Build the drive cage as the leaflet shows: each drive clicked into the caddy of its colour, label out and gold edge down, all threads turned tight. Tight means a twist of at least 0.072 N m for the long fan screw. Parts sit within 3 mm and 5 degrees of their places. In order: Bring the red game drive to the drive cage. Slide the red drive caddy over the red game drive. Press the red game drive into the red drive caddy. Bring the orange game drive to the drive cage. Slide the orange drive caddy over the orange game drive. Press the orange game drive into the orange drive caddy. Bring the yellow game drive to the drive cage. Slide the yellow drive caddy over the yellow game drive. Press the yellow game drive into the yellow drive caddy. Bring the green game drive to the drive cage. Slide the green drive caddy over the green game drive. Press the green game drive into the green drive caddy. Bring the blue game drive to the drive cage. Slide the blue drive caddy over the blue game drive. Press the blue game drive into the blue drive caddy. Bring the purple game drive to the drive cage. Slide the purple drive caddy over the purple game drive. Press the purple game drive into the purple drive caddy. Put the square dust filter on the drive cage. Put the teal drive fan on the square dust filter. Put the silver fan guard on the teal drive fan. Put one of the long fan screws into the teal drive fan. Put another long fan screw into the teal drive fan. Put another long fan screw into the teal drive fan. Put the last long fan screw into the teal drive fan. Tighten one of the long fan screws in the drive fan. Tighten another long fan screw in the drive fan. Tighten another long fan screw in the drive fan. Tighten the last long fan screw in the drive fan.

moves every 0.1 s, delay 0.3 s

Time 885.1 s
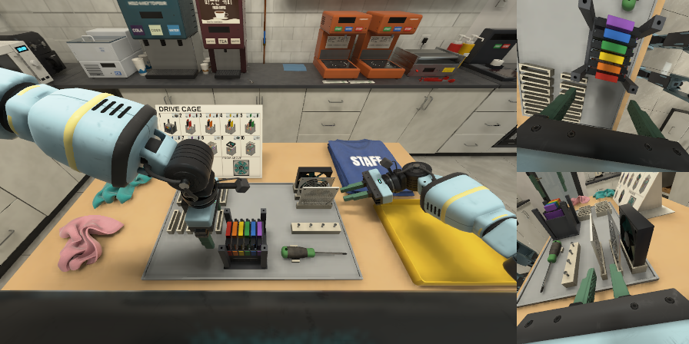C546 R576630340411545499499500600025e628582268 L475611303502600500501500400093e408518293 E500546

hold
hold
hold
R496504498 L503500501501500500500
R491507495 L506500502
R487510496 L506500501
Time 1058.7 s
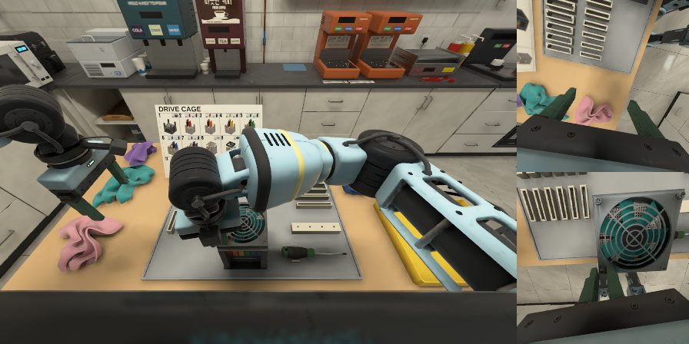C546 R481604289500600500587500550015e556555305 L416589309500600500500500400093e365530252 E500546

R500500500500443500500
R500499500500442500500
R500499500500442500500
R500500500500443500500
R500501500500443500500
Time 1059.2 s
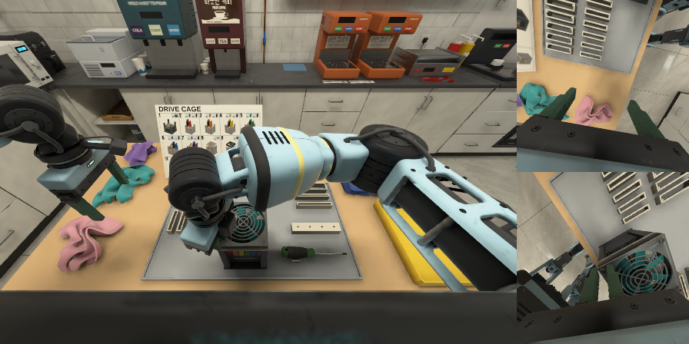C546 R481604289500600500494500600015e557553305 L416589309500600500500500400093e365530252 E500546

R500500500500443500500
R500500500500443500500
R500500500500443500500
R500500500500442500500
R500500500500442500500
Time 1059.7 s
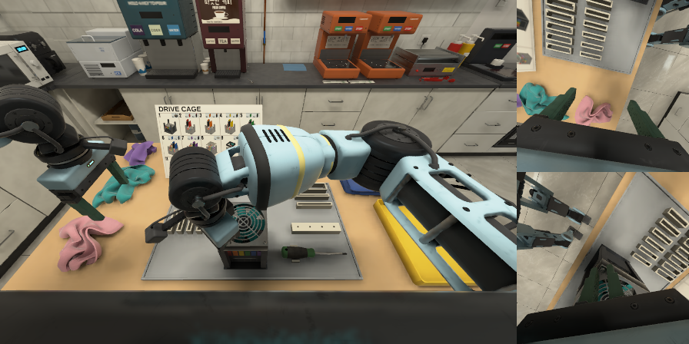C546 R481604289500600500414500551015e557551305 L416589309500600500500500400093e365530252 E500546

R500500500501443500500
R500500500501443500500
R500500500500442499500
R500500500500442499500
R500500500500443500500
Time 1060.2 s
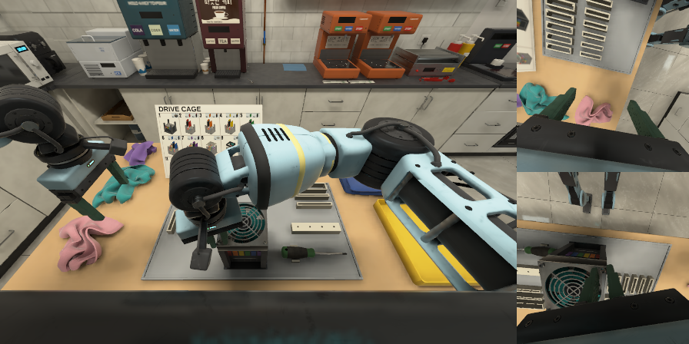C546 R481604289500600500416500446015e557550305 L416589309500600500500500400093e365530252 E500546

R500500500500447500500
R500500500500467500500
R500499500500489500500
hold
R500500500
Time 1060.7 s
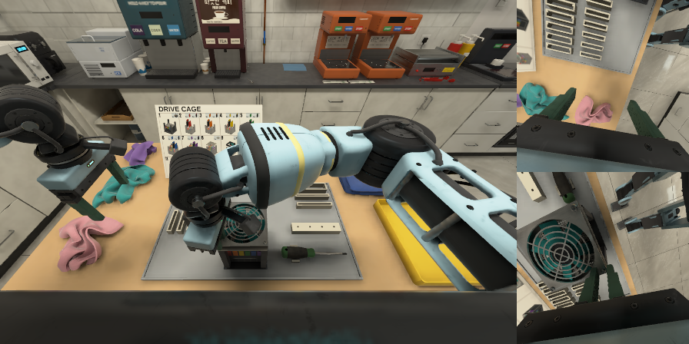C546 R481604289500600500494500400015e557549305 L416589309500600500500500400093e365530252 E500546

R500500500500504500485
R500500500500524500500
R500500500500546500500
R500500500500556500500
R500500500500558500500
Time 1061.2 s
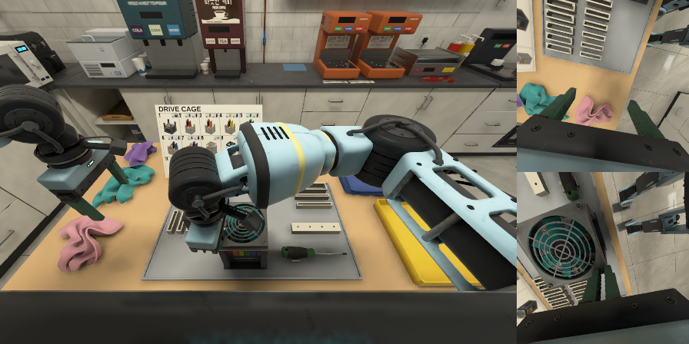C546 R481604289500600500480500402008e557549305 L416589309500600500500500400093e365530252 E500546

R500500500500557500500
R500500500500557500500
R500500501500558500500
R500500501500558500500
R500500501500557500500
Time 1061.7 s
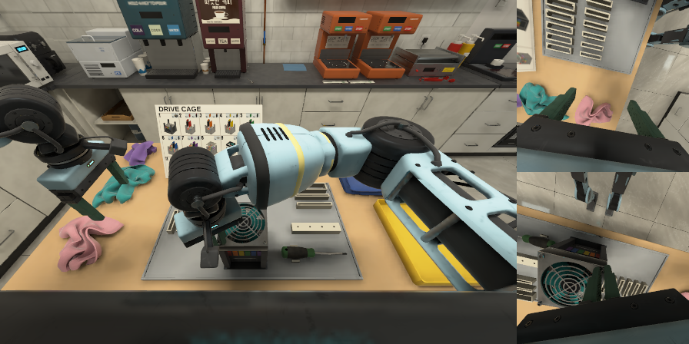C546 R481604288500600500404500472007e556550305 L416589309500600500500500400093e365530252 E500546

R500500501500557500500
R500500500500558500500
R501500500500558500500
R501500500500557500500
R501500500500557500500e500506499
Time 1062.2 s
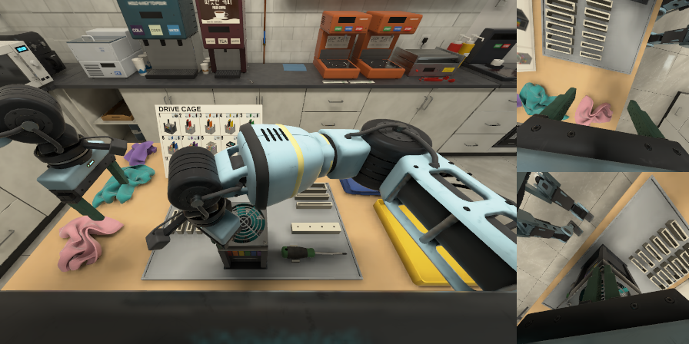C546 R481604289500600500432500573007e556551305 L416589309500600500500500400093e365530252 E500546

R501500500500557500500
R501500500500557500500
R501500500500557500500
R501500500500557500500
R501500500500558500500
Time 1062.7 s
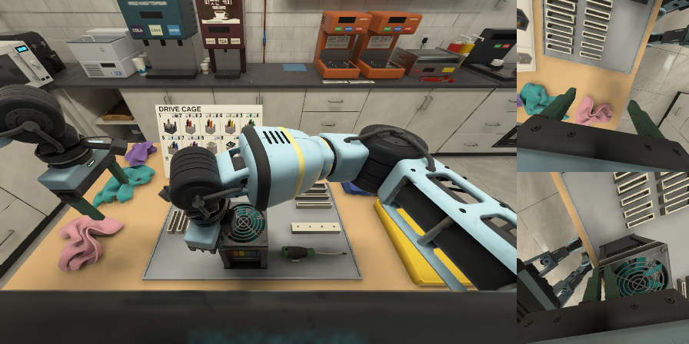C546 R481604289500600500534500594007e557554305 L416589310500600500500500400093e365530252 E500546

R501500500499558500500
R500500500499557500500
R500500500500557500500
R500500500500557500500
R500500500500557500500
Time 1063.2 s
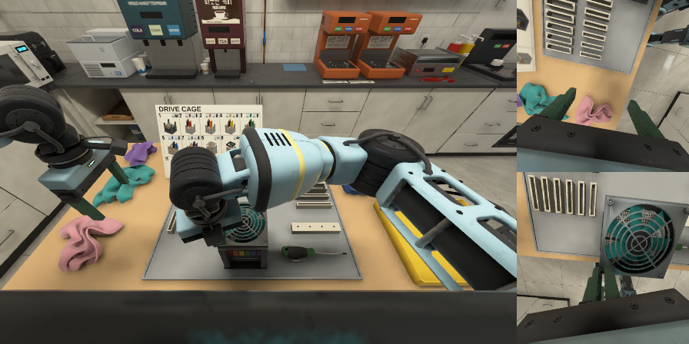C546 R481604289500600500599500513007e557556305 L416589310500600500500500400093e365530252 E500546

R500500500500558500500
R500500500499554500500
R500500500499533500500
R500500500500507500510
R500500500500477500508
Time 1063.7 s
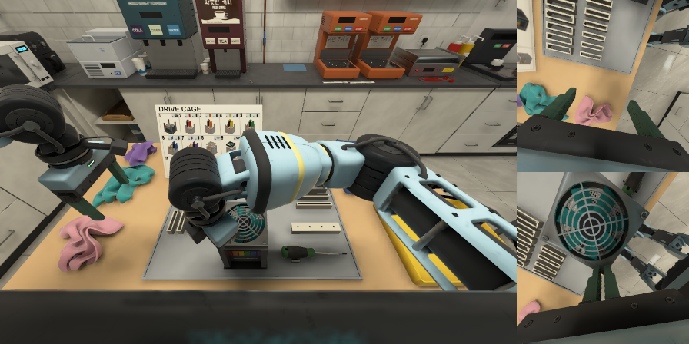C546 R481605289500600500558500419007e556558305 L416589310500600500500500400093e365530252 E500546

R500500500500454500500
R500500500500444500500
R500500500500443500500
R500501500500443500500
R500500500500442500500
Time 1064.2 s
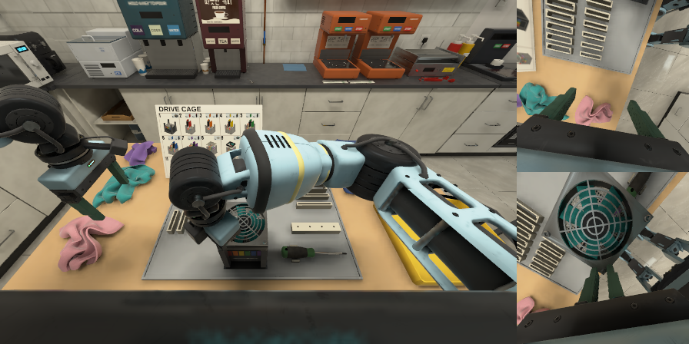C546 R481604289500600500589500455015e556557305 L416589310500600500500500400093e365530252 E500546

R500500500501442500500
R500500500501443500500
R500500500500443500500
R500500500500442500500
R500500500500443500500
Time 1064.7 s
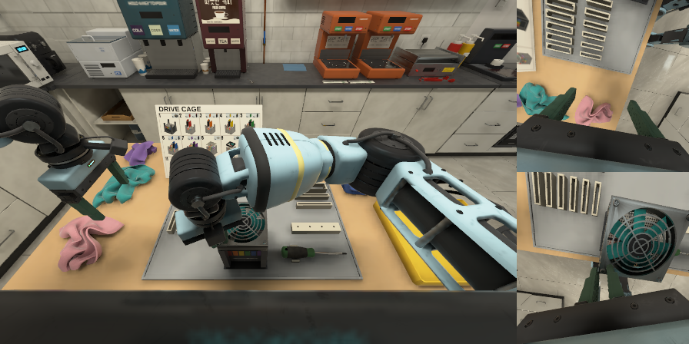C546 R481605289500600500581500559015e556554305 L416589310500600500500500400093e365530252 E500546

R500500500500443500500
R500500500500442500500
R500500500500442500500
R500500500500443500500
R500500500500443500500
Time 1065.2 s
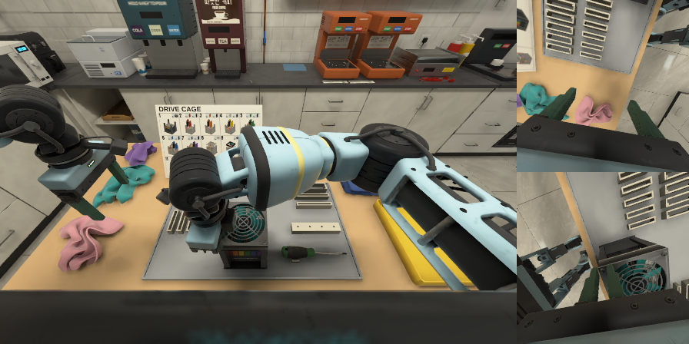C546 R481605289500600500483500599015e557552305 L416589310500600500500500400093e365530252 E500546

R500500500500443500500
R500500500500443500500
R500500500500443500500
R500500500500442500500
R500500500501442500500
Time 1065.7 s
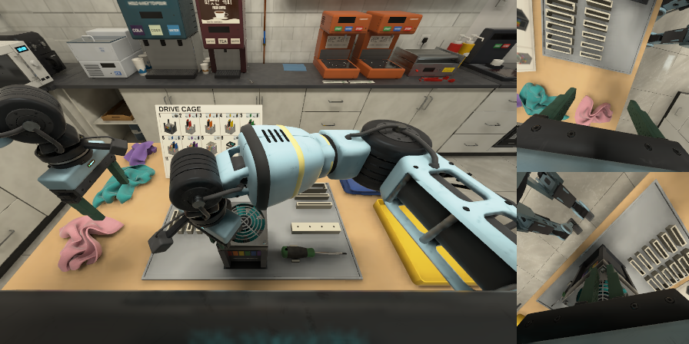C546 R481605289500600500405500530015e557551305 L416589310500600500500500400093e365530252 E500546

R500500500501443500500
R500501500500443499500
R500501500500442499500
R500500500500442500500
R500500500500447500500
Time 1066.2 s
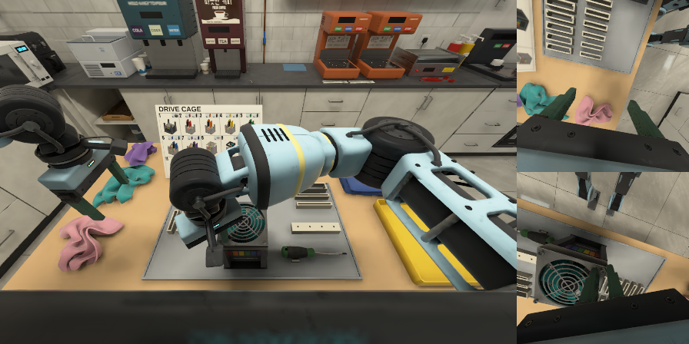C546 R481605289500600500438500421015e557550305 L416589310500600500500500400093e365530252 E500546

R500500500500467500500
R500500500500489500500
hold
hold
R500500500500500500485
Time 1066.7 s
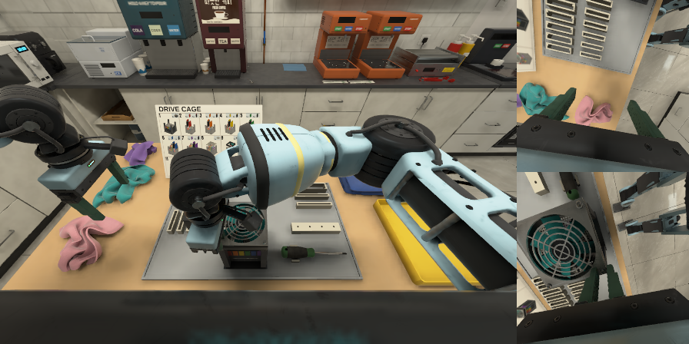C546 R481605289500600500496500400015e557549305 L416589310500600500500500400093e365530252 E500546

hold
hold
hold
R500500500500513500500
R500501500500537500500
R500501500500553500500
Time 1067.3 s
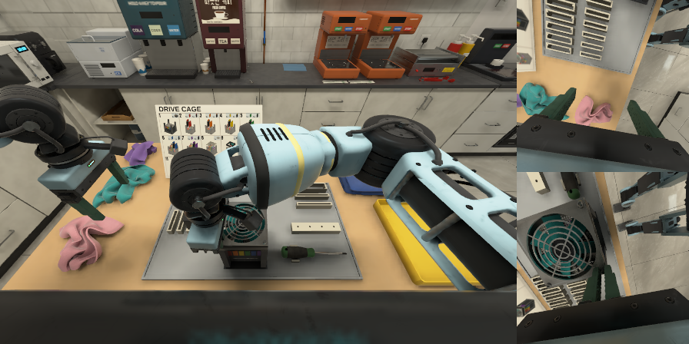C546 R481605289500600500496500400008e557549305 L416589310500600500500500400093e365530252 E500546

R500501500500557500500
R500501500500557500500
R500501500500557500500
R500501500500557500500
R500501500500557500500
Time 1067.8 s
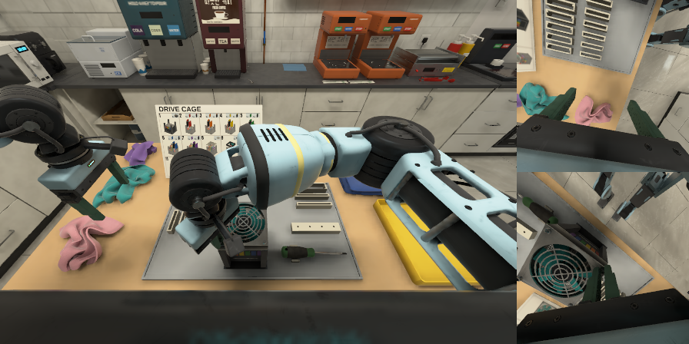C546 R481605289500600500418500442008e557550305 L416589310500600500500500400093e365530252 E500546

R500501500500558501500
R500501500500558501500
R500501500500557500500
R500501500500557500500
R500501500500558500500
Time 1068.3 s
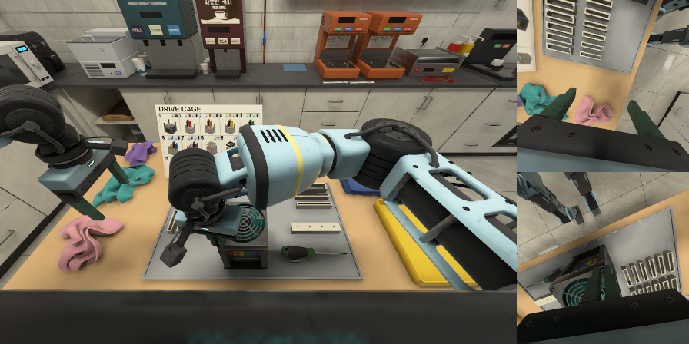C546 R481605289500600500407500537008e557551305 L416589310500600500500500400093e365530252 E500546

R500501500500558500500
R500501500500557501500
R500501500500557501500
R500501500500557500500
R500501500500557500500e500508500
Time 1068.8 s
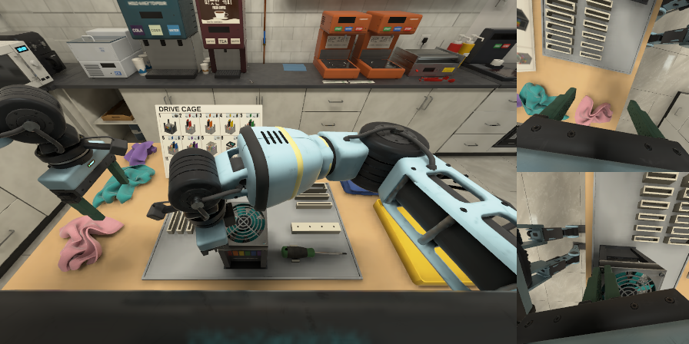C546 R481605289500600500491500600008e556553305 L416589310500600500500500400093e365530252 E500546

R500501500500558500500
R500501500500558500500
R500501500500557500500
R500501500500557500500
R500501500500558500500
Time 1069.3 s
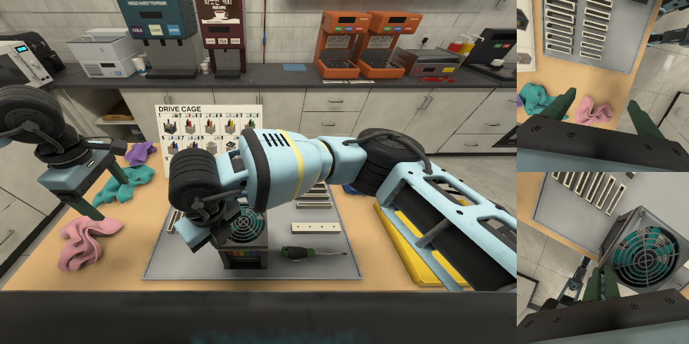C546 R481605289500600500584500554008e556555305 L416589309500600500500500400093e365530252 E500546

R500501500500558500500
R500501500500558500500
R500501500500558500500
R500501500500544500500
R500501500500521500500
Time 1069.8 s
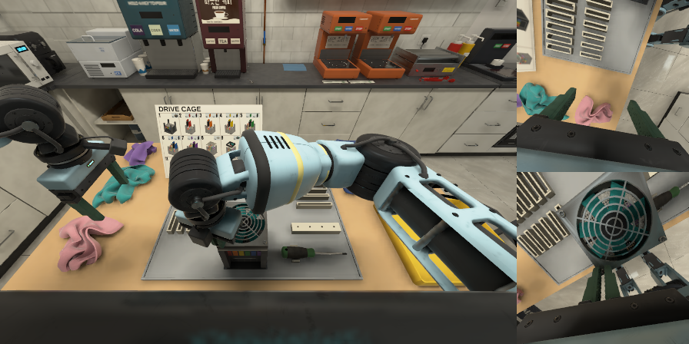C546 R481605289500600500586500449008e556558304 L416589309500600500501500400093e365530252 E500546

hold
hold
R500501500500500500512
hold
hold
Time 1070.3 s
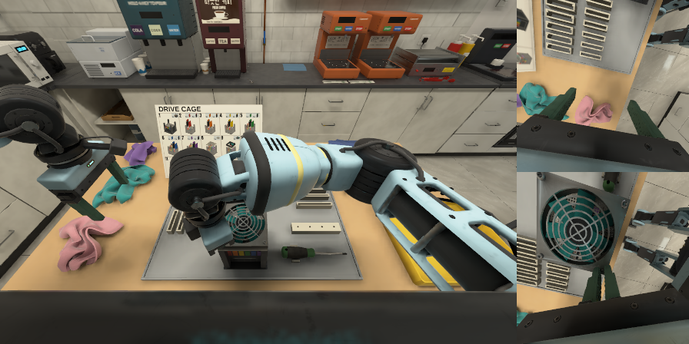C546 R481605289500600500550500413008e556559304 L416589309500600500500500400093e365530252 E500546

hold
R501500499500495500500
R501497500500476500500
R501493501500456500500
R501491501500446500500
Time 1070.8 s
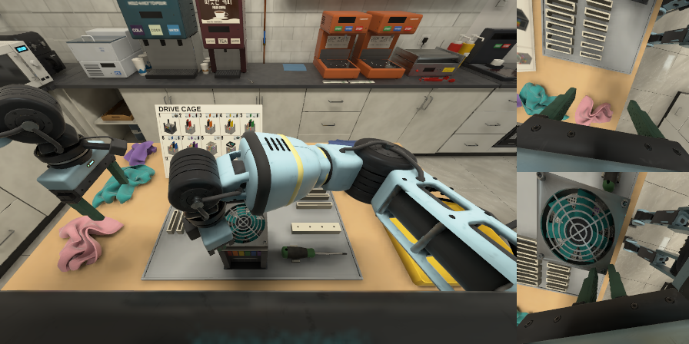C546 R481605288500600500552500414020e556559304 L416589309500600500500500400093e365530252 E500546

R501491502500445500500
R506494506500446500500e509481502
R511496511500447500500e515482503
R514497514500448500500e517491502
R514498514500449500500
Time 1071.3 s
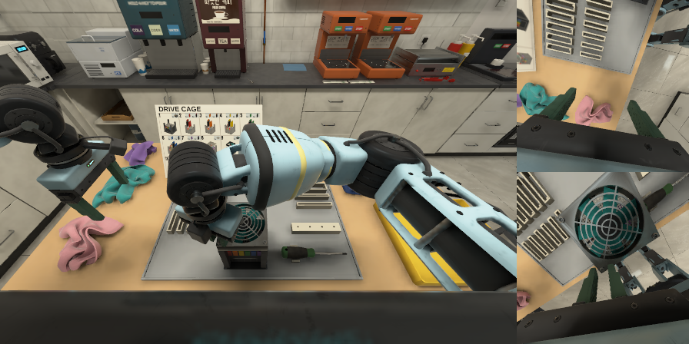C546 R483601290500600500600500493020e558553305 L416589309500600500501500400093e365530252 E500546

R515497515500450500500
R515499515500450500500
R515500516500450500500
R516500516500450500500
R516500516500450500500
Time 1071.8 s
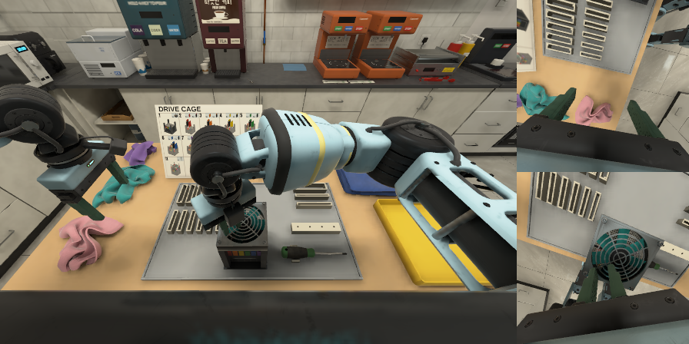C546 R490600297500600500569500572020e567550306 L416589309500600500500500400093e365530252 E500546

R515499515500450500500
R515499515501450500500
R514500515501450500500
R514500514500449500500
R513500512500448500500
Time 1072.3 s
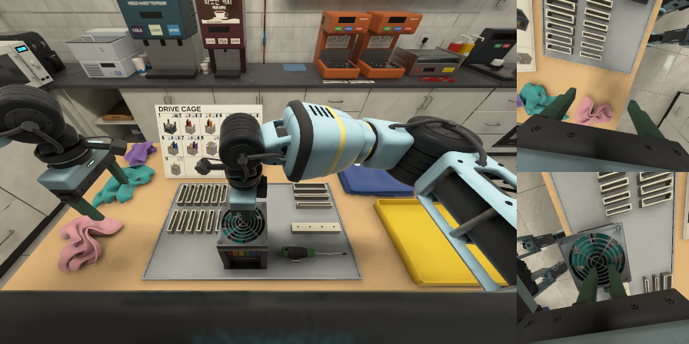C546 R498600306500600500481500598020e576549305 L416589309500600500500500400093e365530252 E500546

R512501511500448500500
R509502509501447499500
R506503506501446499500
R504504504500445500500
R503505504500445500500e503498499
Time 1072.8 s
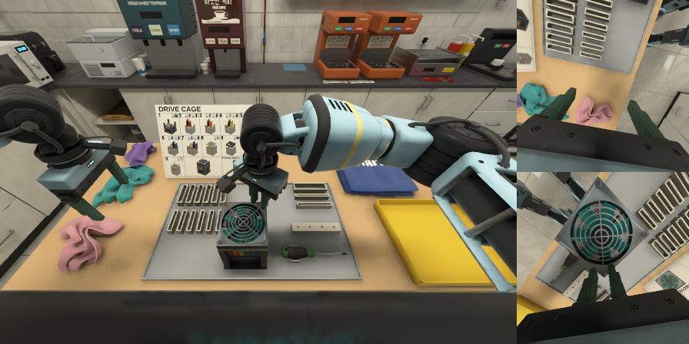C546 R506600313500600500408500539020e582549305 L416589309500600500500500400093e365530252 E500546

R503505503500444500500
R501504501501444499500
R500506500501445499500
R500505500500447500500
R501504500500464500500
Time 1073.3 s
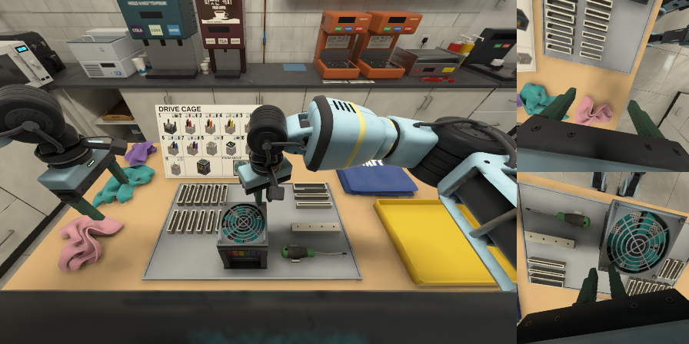C546 R508603315500600500421500438020e584550304 L416589310500600500500500400093e365530252 E500546

R501502500500486500500
R500500500
hold
hold
hold
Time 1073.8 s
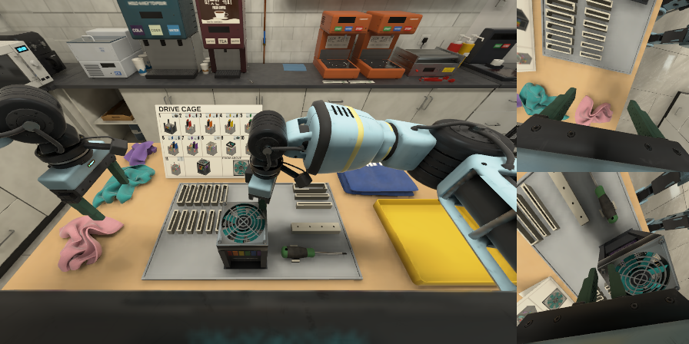C546 R508604315500600500474500404020e584550304 L416589310500600500500500400093e365530252 E500546

R499500501500523500480
R499500501500547500500
R499500500500555500500
R500500500500556500500
R500500500500556501500
R500500500500556501500
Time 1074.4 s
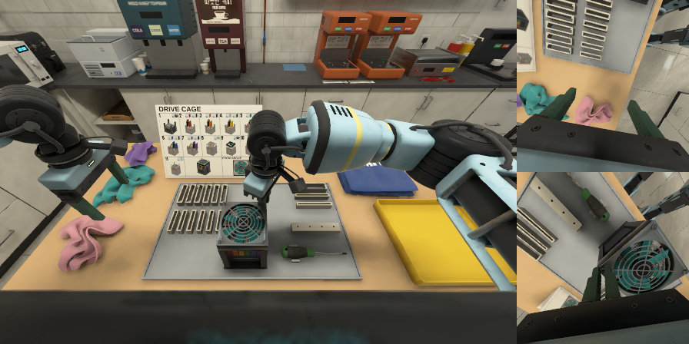C546 R507604315500600500434500425008e583551304 L416589310500600500500500400093e365530252 E500546

R499500500499556500500
R499500500499556500500
R499500500500555501500
R499500500500555501500
R499500500500556500500e500499500
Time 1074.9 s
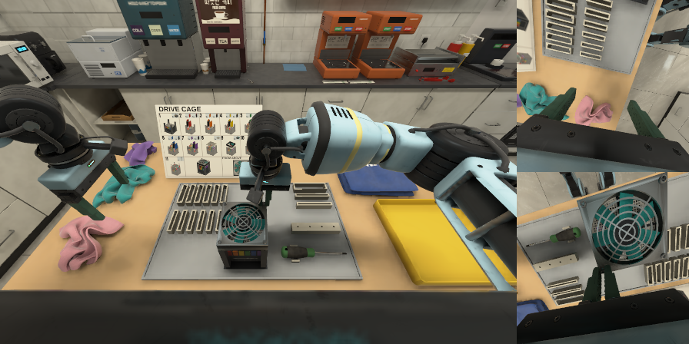C546 R507604315501600500403501522007e583552304 L416589310500600500500500400093e365530252 E500546

R499500500500556500500
R499500500500556501500
R499500500500556501500
R499500500500555501500
R499500501500555500500
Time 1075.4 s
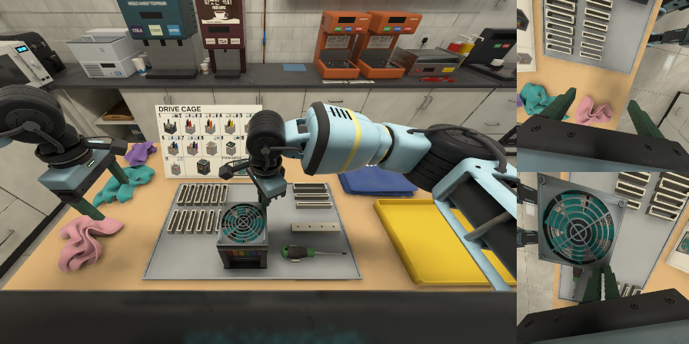C546 R507604315501600500472500596007e583553304 L416589310500600500500500400093e365530252 E500546

R499500501500556500500
R499500501500556501500
R499500501500556501500
R499500501500556500500
R499500501500555500500
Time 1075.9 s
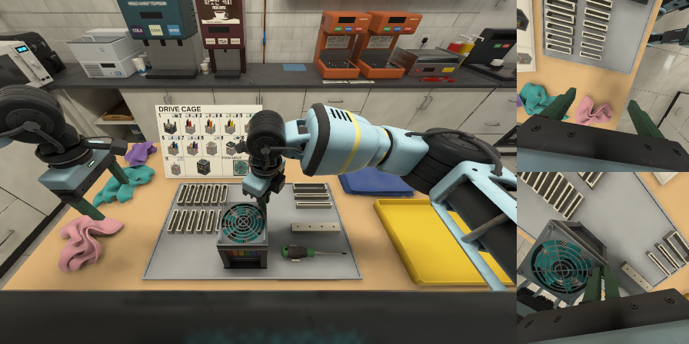C546 R507604315500600500571500570007e583555304 L416589310500600500500500400093e365530252 E500546

R499500501500555500500
R499500501500556500500
R500500501500556501500
R500500501500556501500
R500500501500556500500
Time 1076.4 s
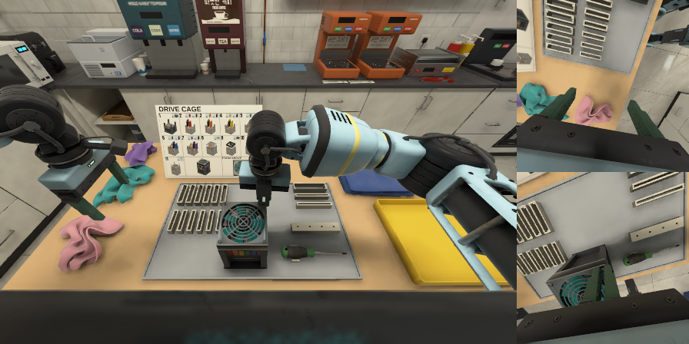C546 R507604315501600500596499472007e583557304 L416589310500600500500500400093e365530252 E500546

R500500501500555500500
R500500501500538500500
R500500501500515500510
R500500501500487500508
R500500500500461500500e501490502
